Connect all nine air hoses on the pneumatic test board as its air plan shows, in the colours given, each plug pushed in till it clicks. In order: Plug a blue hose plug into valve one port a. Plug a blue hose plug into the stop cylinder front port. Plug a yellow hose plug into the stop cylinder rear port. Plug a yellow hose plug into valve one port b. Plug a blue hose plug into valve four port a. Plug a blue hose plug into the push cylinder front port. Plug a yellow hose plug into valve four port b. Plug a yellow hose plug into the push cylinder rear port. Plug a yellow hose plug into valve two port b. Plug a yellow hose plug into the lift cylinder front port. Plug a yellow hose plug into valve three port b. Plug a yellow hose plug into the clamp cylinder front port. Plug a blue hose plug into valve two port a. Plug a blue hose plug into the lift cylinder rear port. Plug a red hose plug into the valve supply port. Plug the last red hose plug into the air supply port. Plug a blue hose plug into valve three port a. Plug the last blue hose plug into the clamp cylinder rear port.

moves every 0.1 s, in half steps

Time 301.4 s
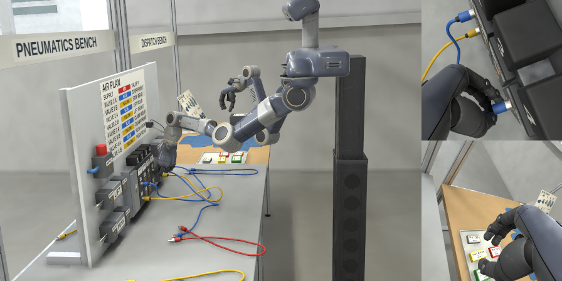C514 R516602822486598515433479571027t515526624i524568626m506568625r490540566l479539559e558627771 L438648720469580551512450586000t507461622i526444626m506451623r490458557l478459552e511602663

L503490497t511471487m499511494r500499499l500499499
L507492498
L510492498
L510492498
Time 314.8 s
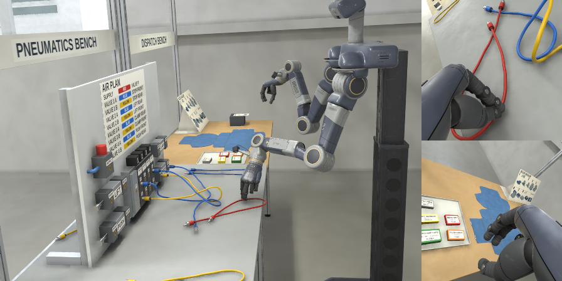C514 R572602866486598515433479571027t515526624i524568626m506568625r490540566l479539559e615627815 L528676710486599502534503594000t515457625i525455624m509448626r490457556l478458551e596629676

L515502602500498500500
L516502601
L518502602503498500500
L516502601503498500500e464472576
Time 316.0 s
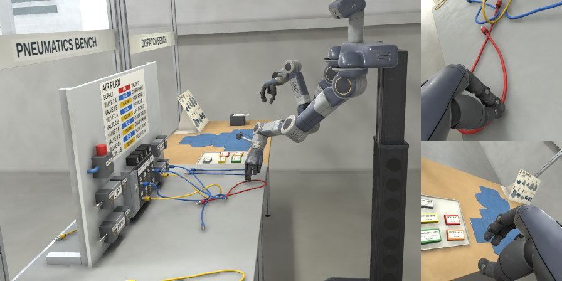C514 R572603866486598515433480571027t515526624i524568626m506568625r490540566l479539559e615627815 L536676766486599501530504595000t515457625i525455624m509448626r490457556l478458551e583611723

hold
hold
hold
Lt502480491i497503498m497509494r500501502l501501501
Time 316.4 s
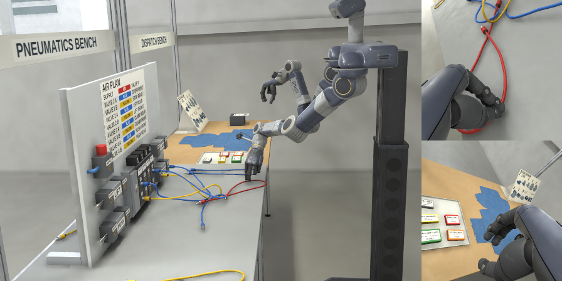C514 R572603866486598515433479571027t515526624i524568626m506568625r490540566l479539559e615627815 L536676766486599501530503595000t515457625i525455624m509448626r490457556l478458551e583611723

Lt500502498i499488502m498494499r500502505l501502503
Lt500518500i501475503m499483500r500501506l501503506
L501500498t501524500i501476502m500482501r500502508l500501505
Lt501523500i501476500m499479500l500501503
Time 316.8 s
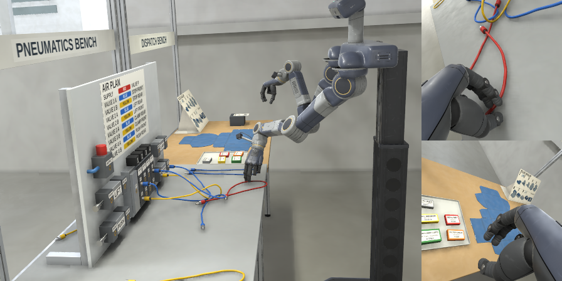C514 R572603866486598515433479571027t515526624i524568626m506568625r490540566l479539559e615627815 L536676767486599502530503595009t515465624i524444625m507438625r490458561l479461555e583611723

Lt500511500i498480499m498485499l500500502
Lt500503500i498484498m498489499l500500502
Li498489498r500500501
Lm499499500l500500502
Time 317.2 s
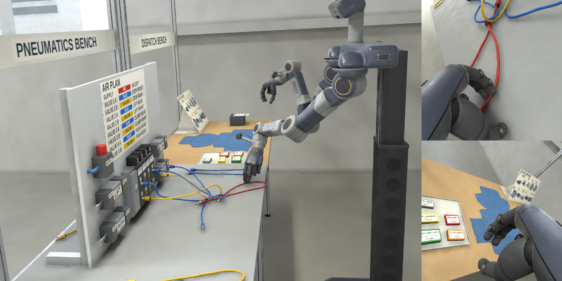C514 R572603866486598515433479571027t515526624i524568626m506568625r490540566l479539559e615627815 L536676767486599502530503595047t515482625i523420624m505419625r490460566l478461558e583611723

Li500499500m500501500
Li501503501m500503500
Li501507502m501504500
Lt500498500i501508502m501505501
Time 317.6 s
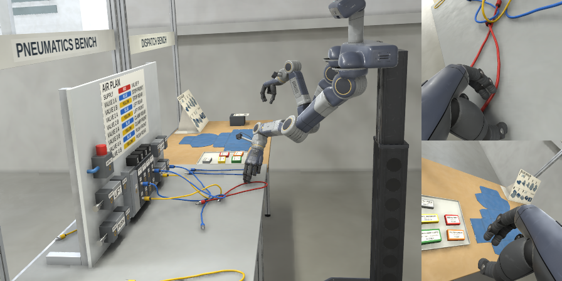C514 R572602866486598515433479571027t515526624i524568626m506568625r490540566l479539559e615627815 L536676766486599501530503595047t515481625i523419624m505420625r490460566l478461560e583611723

Lt500499500i501509502m501505501
Li501509501
Li500509500m500503500
L502504501i500508499m500503500
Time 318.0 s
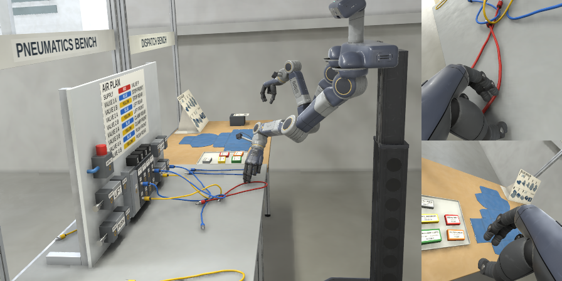C514 R572602866486598515433479571027t515526624i524568626m506568625r490540566l479539559e615627815 L536676766485599501530504595041t515480625i524423626m506425626r490460566l478461560e583611723

Li500508499m500501500
Lt500501500
Li499507499
L504492501
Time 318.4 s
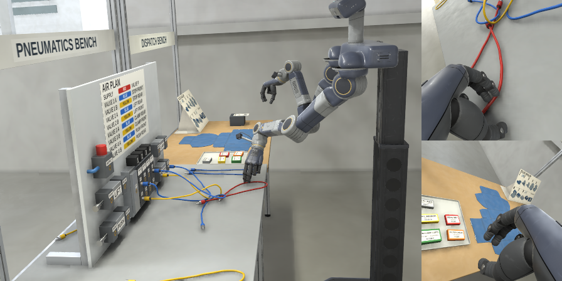C514 R572603866486598515433479571027t515526624i524568626m506568625r490540566l479539559e615627815 L536676766485599501530504595039t515481625i524427626m506426626r490460566l478461560e583611723

L504476501i498506498
L504454498i499499500
L508436496i500495500
L511428496i501495501
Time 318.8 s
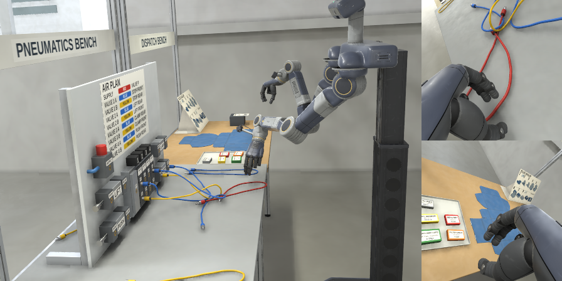C514 R572603866486598515433479571027t515526624i524568626m506568625r490540566l479539559e615627815 L537665766486599502530503595039t515481625i523428625m506426626r490460566l478461560e582611720

L513426497e476484488
L508448496i500498500e477482494
L503480497i500499500
L501496498
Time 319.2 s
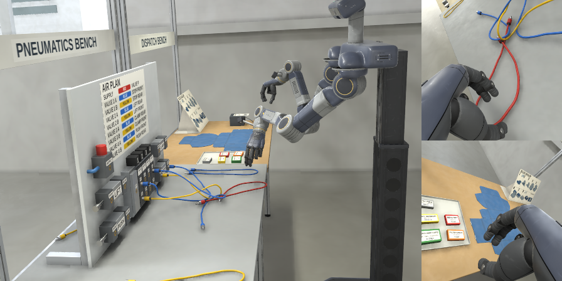C514 R571603866486598515433479571027t515526624i524568626m506568625r490540566l479539559e615627815 L538656766486599502530503595040t515481625i524426625m506426626r490460566l478461560e578609718

hold
hold
L508496494496512502500e477484487
L514496486492524501500e460472470
L516498480489530501500e464476465
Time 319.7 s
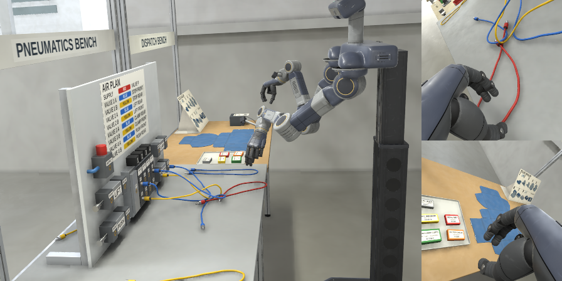C514 R572603866486598515433479571027t515526624i524568626m506568625r490540566l479539559e615627815 L539656765485599500539506592040t515481625i524426625m506426626r490460566l478461560e574606715

L519498480487534503500e474482469
L521498481487534503500e480488471
L521496481489532504500e480486474
L521496481489532504500e483490473
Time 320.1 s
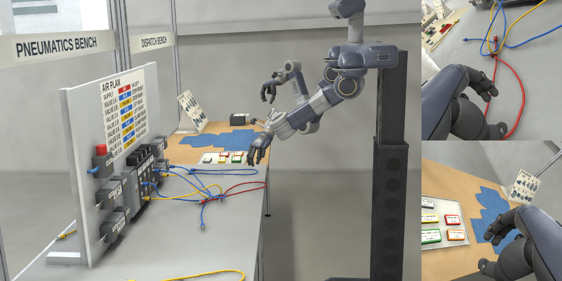C514 R572603866486598515433479571027t515526624i524568626m506568625r490540566l479539559e615627815 L543656761482598495560515578040t515481625i524426625m506426626r490460566l478461560e569603708

L519498480488534506500e489494473
L519498480489534507500
L521498481489532507500
L521498481489532507500
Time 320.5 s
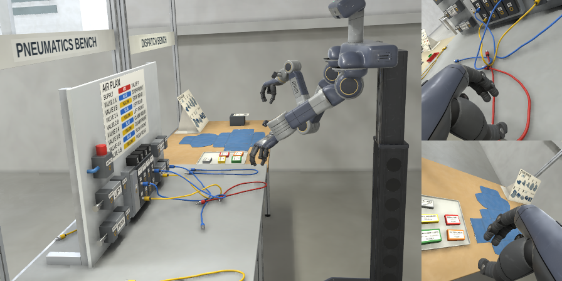C514 R572603866486598515433479571027t515526624i524568626m506568625r490540566l479539559e615627815 L547655757475597492577524559040t515481625i524426625m506426626r490460566l478461560e567602702

L521500481491532508500
L519502480492532509500
L519504480492532509500e489488476
L519506480492532509500e486484479
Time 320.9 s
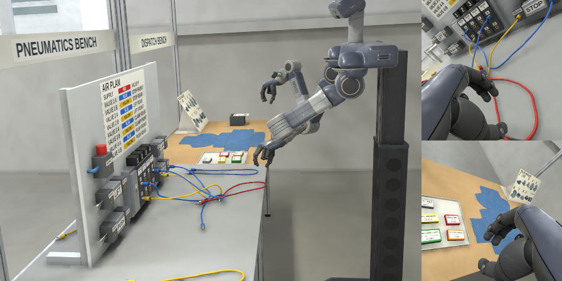C514 R572603866486598515433479571027t515526624i524568626m506568625r490540566l479539559e615627815 L551656753467594493587533536040t515481625i524426625m506426626r490460566l478461560e565601696

L520508478494532511500e489486478
L520508478494532511500e494494472
L519508480496530512500e496494473
L521510481496530512500
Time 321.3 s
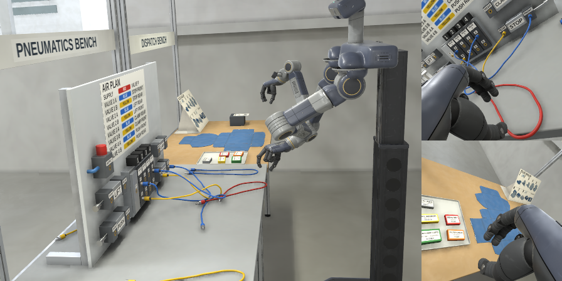C514 R571603866486598515433479571027t515526624i524568626m506568625r490540566l479539559e614627815 L554657749459591497590541516040t515481625i524426625m506426626r490460566l478461560e563599690

L519508480496532512500
L520508478498532512500
L520508478498530512500
L519510480498530512500
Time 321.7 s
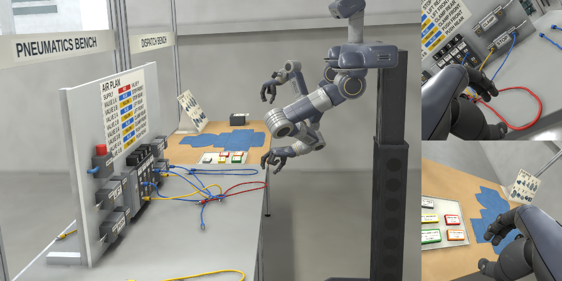C514 R572603866486598515433479571027t515526624i524568626m506568625r490540566l479539559e615627815 L558659745451587507586550491040t515481625i524426625m506426626r490460566l478461560e561595687

L518510478498530512500e496490476
L514506483501522508500e500498474
hold
hold
